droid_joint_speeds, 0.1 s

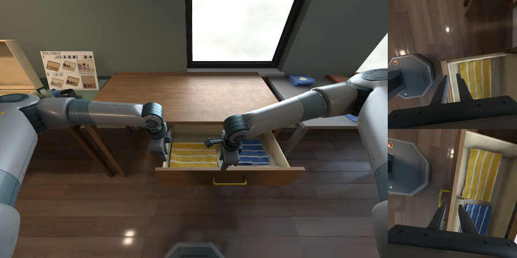R joints 95 33 -116 127 71 -70 8, 489 -131 837, 13 0 -99, 99 0 13, 38. L joints 85 36 -100 117 77 -80 -6, 526 139 840, 5 0 -100, 100 0 5, 26. Torso joints 687. Base. Head 0 45. Camera 137 0 1414, 70 0 -71, 0 -100 0

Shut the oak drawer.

[-0.20, 0.17, -0.17, 0.52, -0.83, -0.25, 0.54, 0.70, 0.00, 0.00, 0.00, 0.00, 0.00, 0.00, 0.00, 0.80, 0.000, 0.000, 0.000, 0.00, 0.00, 0.00]
